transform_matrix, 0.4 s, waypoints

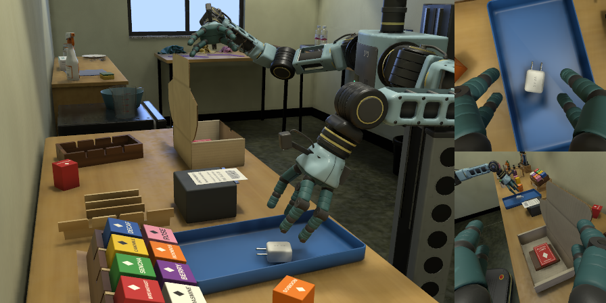R 545 -139 1111, -3 95 -31, 99 -2 -14, 112, tips 19 -66 131, 19 66 131, -19 66 131, -19 -66 131. L 402 594 888, 49 6 -87, 13 -99 1, 74, tips 19 45 131, 19 -46 131, -19 -46 132, -19 46 131. Base. Camera 518 1327 1234, -1 -95 -30, -100 1 1
right matrix: 0.134 0.991 -0.026 0.545 0.312 -0.017 0.950 -0.139 0.941 -0.135 -0.311 1.111; gripper: 0.112; thumb: 0.019 -0.066 0.131; index: 0.019 0.066 0.131; middle: -0.019 0.066 0.131; ring: -0.019 -0.066 0.131
left matrix: 0.861 0.126 0.493 0.402 0.113 -0.992 0.057 0.594 0.496 0.007 -0.868 0.888; gripper: 0.074; thumb: 0.019 0.045 0.131; index: 0.019 -0.046 0.131; middle: -0.019 -0.046 0.132; ring: -0.019 0.046 0.131
base: 0.000 0.000 0.000

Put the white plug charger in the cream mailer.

right matrix: 0.133 0.991 -0.026 0.545 0.311 -0.017 0.950 -0.139 0.941 -0.135 -0.310 1.111
left matrix: 0.866 0.034 0.499 0.406 0.029 -0.999 0.017 0.587 0.499 0.000 -0.867 0.890; gripper: 0.063; thumb: 0.019 0.039 0.131; index: 0.019 -0.037 0.131; middle: -0.019 -0.039 0.131; ring: -0.019 0.038 0.131
